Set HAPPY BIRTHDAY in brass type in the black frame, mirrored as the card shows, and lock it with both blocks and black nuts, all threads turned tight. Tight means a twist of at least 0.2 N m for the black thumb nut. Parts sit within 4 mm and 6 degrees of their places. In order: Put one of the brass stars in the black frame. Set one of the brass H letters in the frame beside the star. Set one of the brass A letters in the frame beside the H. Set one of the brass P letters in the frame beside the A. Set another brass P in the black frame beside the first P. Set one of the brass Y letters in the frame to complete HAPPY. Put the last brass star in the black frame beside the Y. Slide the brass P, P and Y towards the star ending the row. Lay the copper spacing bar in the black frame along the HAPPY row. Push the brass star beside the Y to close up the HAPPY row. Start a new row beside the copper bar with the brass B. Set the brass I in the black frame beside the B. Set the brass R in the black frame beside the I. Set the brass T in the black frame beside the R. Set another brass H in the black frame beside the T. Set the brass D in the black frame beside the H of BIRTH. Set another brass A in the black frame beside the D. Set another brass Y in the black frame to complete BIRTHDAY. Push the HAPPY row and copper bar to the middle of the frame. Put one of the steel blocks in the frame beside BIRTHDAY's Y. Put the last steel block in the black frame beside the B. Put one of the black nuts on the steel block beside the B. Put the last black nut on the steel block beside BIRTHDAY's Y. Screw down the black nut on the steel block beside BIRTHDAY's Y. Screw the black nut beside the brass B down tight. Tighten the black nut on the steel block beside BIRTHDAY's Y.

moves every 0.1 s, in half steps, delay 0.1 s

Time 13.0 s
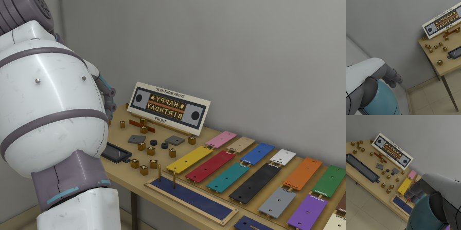C523 R451571406500600500553500585119t521486652i530630654m506630655e478593309 L309567512500600500447500415119t521514652i530370654m506370654e216594473

hold
B503498499
B509494497
B518489495
B528483493
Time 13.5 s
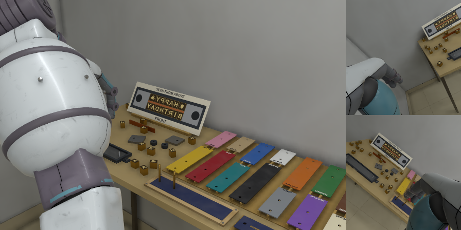C523 R455570407501600500553500585119t521486652i530630654m506630655e482593310 L314567513501600500447501415119t521514652i530370654m506370654e221594476

B536477490
B543473488
B549469486
B553466485
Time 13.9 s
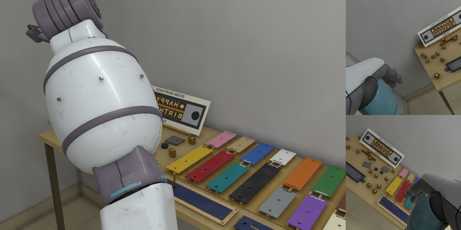C523 R478571410500600500556500583119t521486652i530630654m506630655e501593313 L340567522501600500444500417119t521514652i530370654m506370654e246594488

B555465485
B556464485
B556464484
B554466485
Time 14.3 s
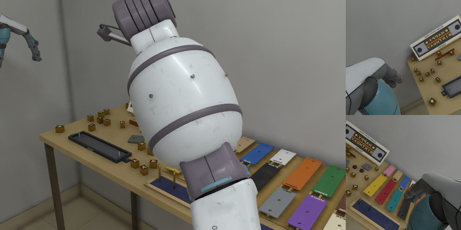C523 R505571414500600500559500580119t521486652i530630654m506630655e521593315 L372567531500600500440500420119t521514652i530370654m506370654e272594498

B551468486
B546471487
B539475489
B532480491
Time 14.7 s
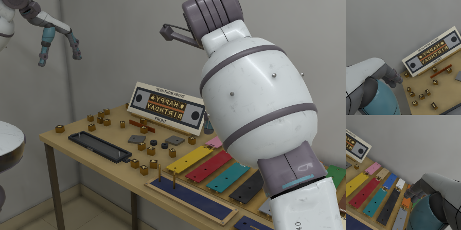C523 R535571416500600500563500578119t521486652i530630654m506630655e549593317 L408567539500600500437500423119t521514652i530370654m506370654e310594513

B524485493
B515491496
hold
hold
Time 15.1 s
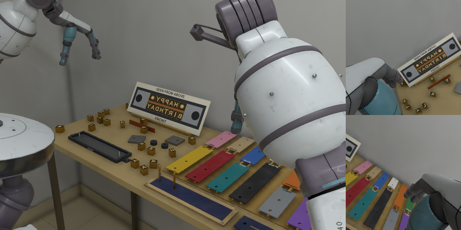C523 R544571417500600500564501577119t521486652i530630654m506630655e557593317 L419567541500600500436500423119t521514652i530370654m506370654e321594516

hold
hold
hold
hold
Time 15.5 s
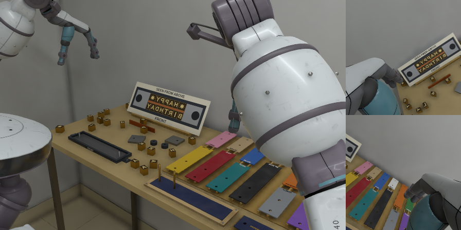C523 R543571417500600500564500577119t521486652i530630654m506630655e556593317 L417567541500600500436500423119t521514652i530370654m506370654e320594516

hold
hold
Lm500501500
Li497500500m500518500
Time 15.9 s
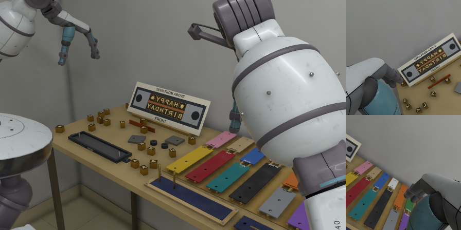C523 R543571417500600500564500577119t521486652i530630654m506630655e556593317 L417567541500600500436500423119t521514652i530370654m506370654e320594516

Li495500500m500549485
Li493500499m502565457
Lm503550444
Lm503523458
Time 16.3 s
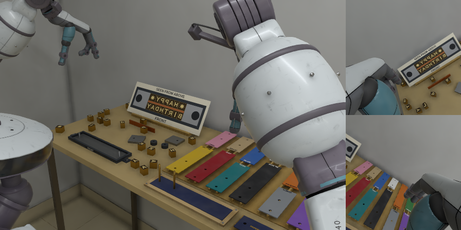C523 R543571417500600500564500577119t521486652i530630654m506630655e556593317 L417567541500600500436500423088t521514652i523371653m508440612e320594516

Li499500500
hold
hold
L487522500500492500500t500499500i500508502
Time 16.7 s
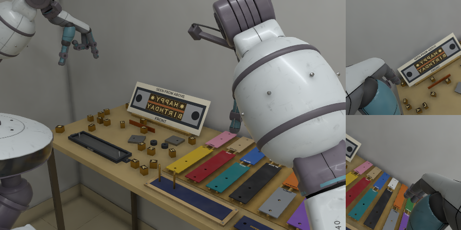C523 R543571417500600500564500577119t521486652i530630654m506630655e556593317 L417567541500600500436500423085t522514652i522371653m509446594e320594516

L471548500500484500500t500496501i500511502
L453572500501476498500t500493501i500513501
L445586501501470498500t500490501i500511500
L443594500501468498500t499489501i499510500e423544466
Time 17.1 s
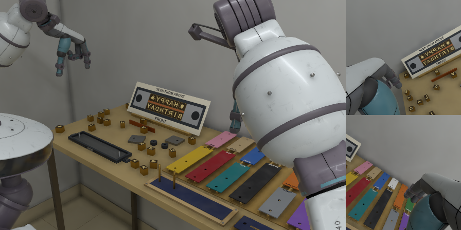C523 R543571417500600500564500577119t521486652i530630654m506630655e556593317 L409581541501600501450501414069t522506653i522386655m509446594e308603513

L445596501500468500500t499490500i499510500
L447596500502470501500t500490500i500510500
L452600500502474501500t500490500i500510500
L456602499500476500500t500490500i500510500
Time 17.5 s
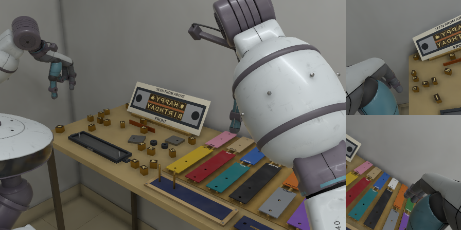C523 R543571417500600500564500577119t521486652i530630654m506630655e556593317 L397603542501600503470503405050t521493653i521399655m509446594e293613505

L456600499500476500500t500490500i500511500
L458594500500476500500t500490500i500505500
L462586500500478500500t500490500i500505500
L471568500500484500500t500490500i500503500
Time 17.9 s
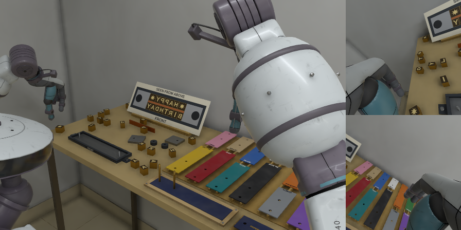C523 R543571417500600500564500577119t521486652i530630654m506630655e556593317 L388623542501600503488503401032t521480654i522408655m509446593e281619496

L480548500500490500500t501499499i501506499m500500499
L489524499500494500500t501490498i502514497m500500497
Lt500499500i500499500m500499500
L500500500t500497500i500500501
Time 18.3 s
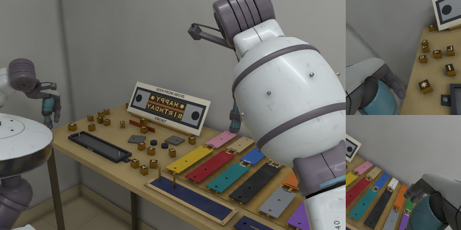C523 R543571417500600500564500577119t521486652i530630654m506630655e556593317 L385630542501600503493504400019t522472652i523418653m509446592e277621493

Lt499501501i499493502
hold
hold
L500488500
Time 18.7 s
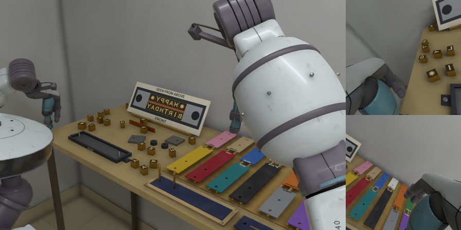C523 R543571417500600500564500577119t521486652i530630654m506630655e556593317 L385630542501600503493503400024t521473653i522411655m509445593e277621493

L504476502
L515476507502502501500
L528484511502504501500
L542498519500506500500e533490529
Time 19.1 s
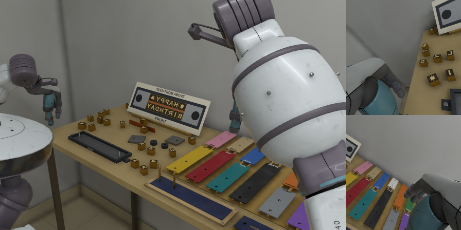C523 R543571416500600500564500577119t521486652i530630654m506630655e556593317 L387626543501600504492504400024t521473653i522411655m509445593e280620495

L551512524500506500500e536490532
L544518518502506501500e528494526
L532516513502504501500e517500517
L516508508e507500508
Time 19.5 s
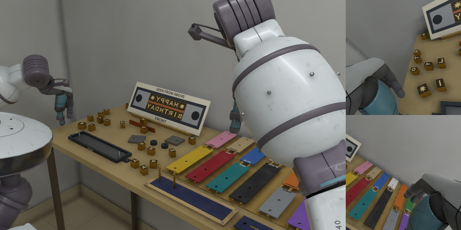C523 R543571417500600500564500577119t521486652i530630654m506630655e556592317 L398628547500600504487504401024t521473653i522411655m509445593e287619502

L504502502500502500500e499500502
Le496500498
L498500499
L504502502
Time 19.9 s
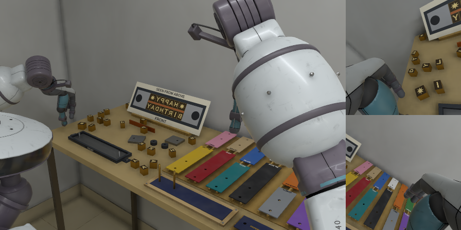C523 R543571417500600500564500577119t521486652i530630654m506630655e556592317 L398628547500600504486504401024t521473653i522411655m509445593e288618502

L522506510500502500500
L541510521500504500500
L550512525500506500500
L548514525500506500500
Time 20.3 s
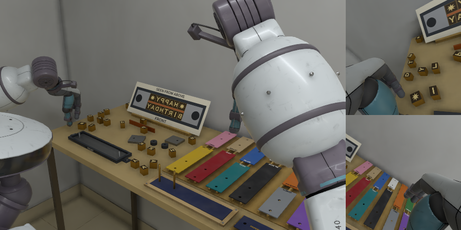C523 R543571417500600500564500577119t521486652i530630654m506630655e556592317 L406630551500600504484504401024t521473653i522411655m509445593e293618506

L528522515e515496511
L509528504501502498500
L498516499
L498506499
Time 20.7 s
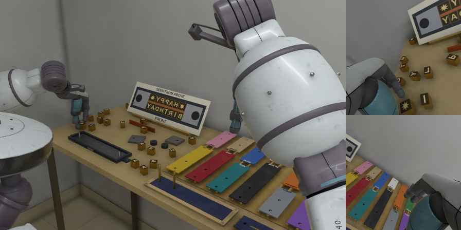C523 R543571417500600500564500577119t521486652i530630654m506630655e556592317 L409635553501600504482504402024t521473653i522411655m509445593e295618507

hold
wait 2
L500502500
L500506500
L500508500
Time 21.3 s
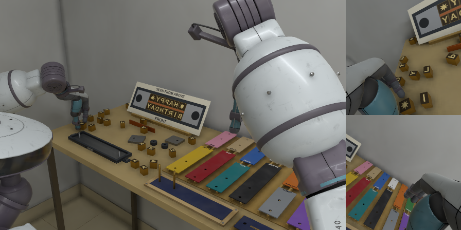C523 R543571417500600500564500577119t521486652i530630654m506630655e556592317 L409635553501600504482504402024t521473653i522411655m509445593e295619507

L500508500
L500508500
L500506500
L500506500
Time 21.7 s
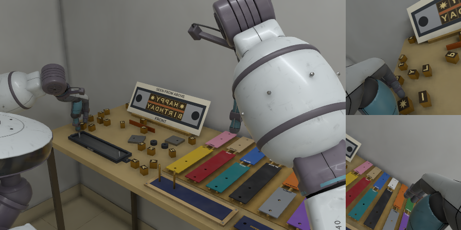C523 R543571417500600500564500577119t521486652i530630654m506630655e556592317 L409637553501600504482504402024t521473653i522411655m509445593e294619507

L500500500
hold
hold
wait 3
L498494499
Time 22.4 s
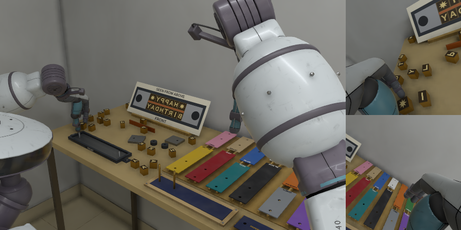C523 R543571417500600500564500577119t521486652i530630654m506630655e556592317 L409637553501600504482504402024t521473653i522411655m509445593e294619507

L498490499499500502500
L500492500
hold
hold
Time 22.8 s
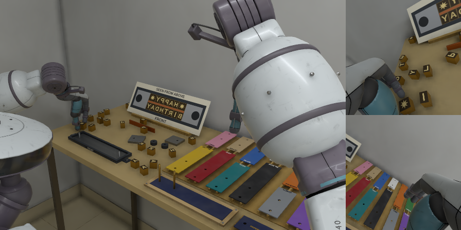C523 R543571417500600500564500577119t521486652i530630654m506630655e556592317 L409635553500600504482504402024t521473653i522411655m509445593e295619507

hold
Lt500495500i500506500
Lt500491500i501509500
Lt500489500i501511500
Lt500495500
Lt500496500i501505500
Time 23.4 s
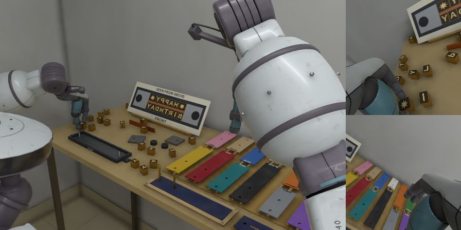C523 R543571417500600500564500577119t521486652i530630654m506630655e556592317 L409635553500600504482504402010t521463654i523421656m509445593e295619507

Li501505499
Lt501493498i501508498m500501497
Lt501489496i501512496m500501496
L500492500i502511496m500501496
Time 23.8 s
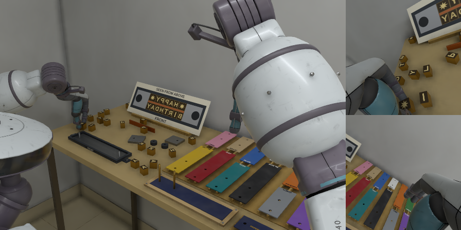C523 R543571417500600500564500577119t521486652i530630654m506630655e556592317 L409635553500600504482504402008t521463653i523423655m509446591e295619507

L500476500t501487497i502513497m500500496
L500458500i502512497m500500496
L500446500m500500496
L512444488500504500500i502513496m500500496
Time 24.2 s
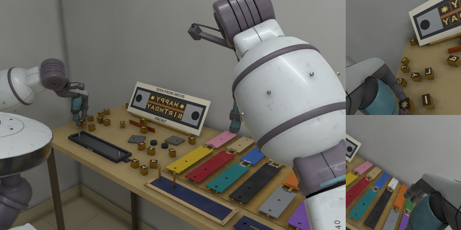C523 R543571417500600500564500577119t521486652i530630654m506630655e556592317 L409629553500600504482504402007t521462653i524424655m509446586e297617509

L532450464500508500500
L555464439500514500500t502489497i502512496m500500496e536476523
L573482419500520500500
L581496407500524500500m500499497
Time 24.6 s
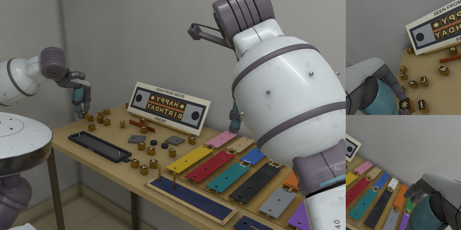C523 R543571417500600500564500577119t521486652i530630654m506630655e556592317 L417620543501600504474504404007t521463653i524424655m509446581e305613513

L584504405500524500500t501487497
L584504405498524499500e563482530
L584504405498522499500i501512497m500499499e571478528
L580510409498522499500e573486527
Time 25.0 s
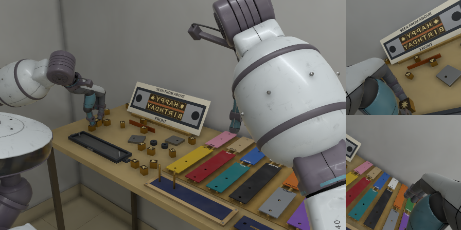C523 R543571417500600500564500577119t521486652i530630654m506630655e556592317 L433621525502600504459504409008t521463653i524424655m509445579e315611518

L574524417498522499500e570494524
L560532433498518499500e558500518
L544528452498512499500t502489497i502512496e542502513
L527518471498508499500t502490498i502511497
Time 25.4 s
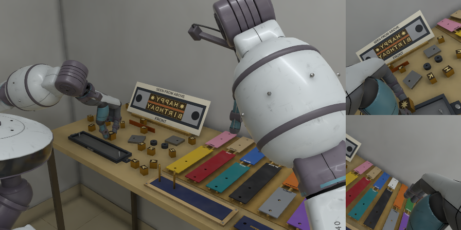C523 R543571417500600500564500577119t521486652i530630654m506630655e556592317 L449626505502600504445504417008t521462653i523423656m509444578e332609523

Lt502491498i502510497
L501502498t501489497i501511497
hold
hold
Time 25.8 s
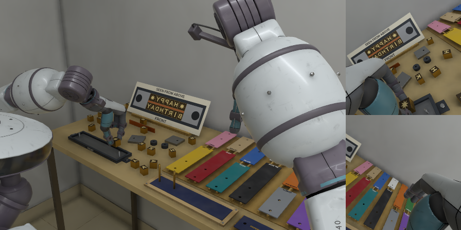C523 R543571417500600500564500577119t521486652i530630654m506630655e556592317 L451628502502600503443504418008t522463653i523424655m509444578e333609524

L500510500i502511497
L501522498
L501526498
L500524500
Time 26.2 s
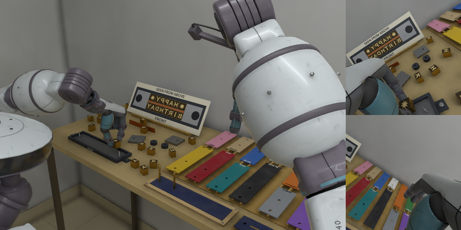C523 R543571417500600500564500577119t521486652i530630654m506630655e556592317 L451631502502600503443503418008t522462653i524423655m509444578e333611524

L501516503
L503510504
L503506504
L503504504
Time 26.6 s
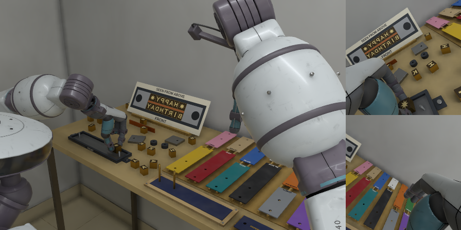C523 R543571417500600500564500577119t521486652i530630654m506630655e556592317 L452634503502600503443504418008t522462653i524423655m509444578e333613524

hold
hold
hold
L500500500502500501500t501494499i501506499
Lt500499500i500499500
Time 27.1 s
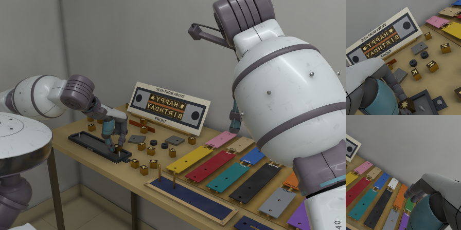C523 R543571417500600500564500577119t521486652i530630654m506630655e556592317 L452634503502600503443504418008t522463653i524424655m509444578e333613524

L500500500501500503500t500501500
L500500500501500503500
Lt500501500i500499500
L502496501t500501500
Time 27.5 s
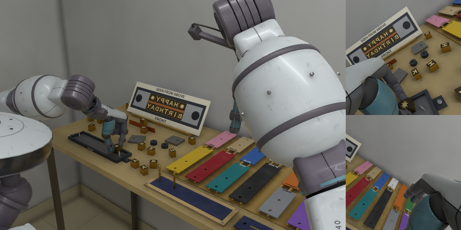C523 R543571417500600500564500577119t521486652i530630654m506630655e556592317 L452634503501600504443504418011t522465654i524422656m509444578e334612524

L500486500t500505500i499495500m500500501
L500474500t500507499i499493499m500501506e503484499
L500466500t500505499m500500507e505478498
L503462499t500501500m500500507
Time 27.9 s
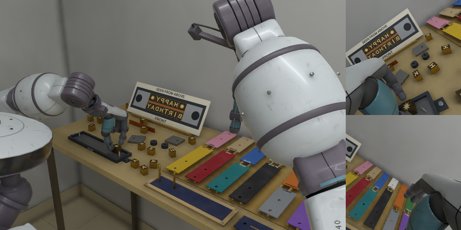C523 R543571417500600500564500577119t521486652i530630654m506630655e556592317 L452632503501600504443504418017t521469653i523418655m509444581e334611524

L517464497500496500500t500498500m499500507
L535468496500490500500m499501506
L559480492500486500500i500501500m500501505
L575494491501482498500m500500502
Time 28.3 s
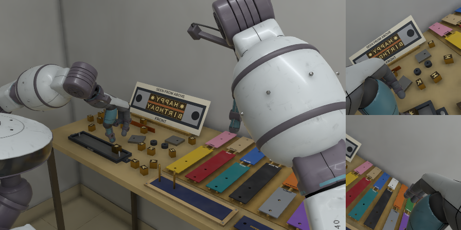C523 R543571417500600500564500577119t521486652i530630654m506630655e556593317 L457623502501600504447504415019t521469653i523414655m508445591e345605525

L578514490501482498500m500500501e591482507
L572528492499482497500
L554528492499486497500
L537522495501492498500
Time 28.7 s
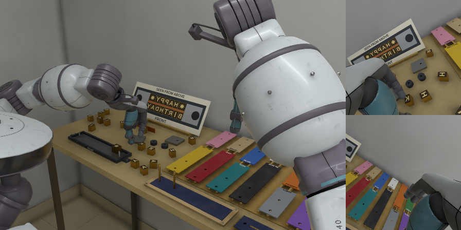C523 R543571416500600500564500577119t521486652i530630654m506630655e556592316 L473626500502600503459503409018t521469653i523415655m508446592e363603526

L519510498
L504502500501498498500
hold
hold
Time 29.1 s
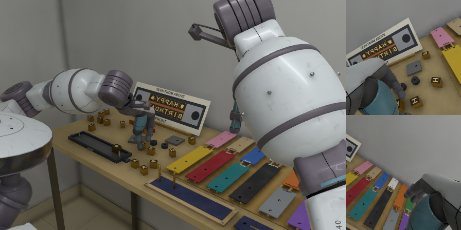C523 R543571417500600500564500577119t521486652i530630654m506630655e556592316 L477629499502600503461504408018t521469653i523415655m508446592e366604526

L520502505
L536506508
L526522506
L508536502e501514503
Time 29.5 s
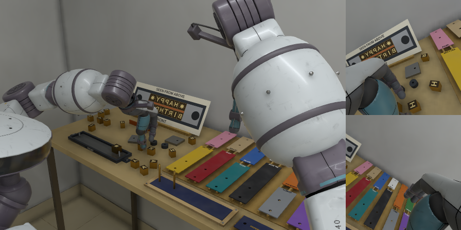C523 R543571417500600500564500577119t521486652i530630654m506630655e556592316 L481629500502600503461504408018t521469653i523415655m508446592e370605526

L500534500e496514503
L500520500e497506501
L500508500e496500500
Le498498499
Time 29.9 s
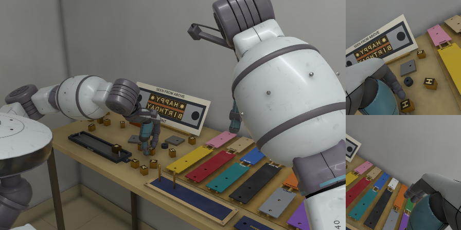C523 R543571417500600500564500577119t521486652i530630654m506630655e556592317 L482635500503600503461504408018t521469653i523415655m508446592e369606527

hold
hold
Lt500499500i500501500
Lt500496500i500505500
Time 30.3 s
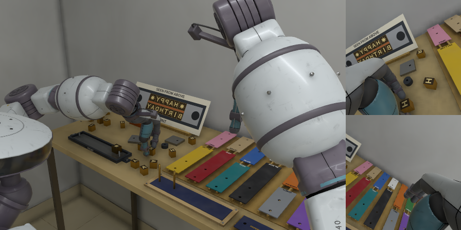C523 R543571417500600500564500577119t521486652i530630654m506630655e556592317 L482636500503600503461504408018t521469653i523415655m508446592e369607527

Lt500492500i501508500
Lt500490500i501510500
Lt499500500i500501500
Lt500497499i500504499m500500499
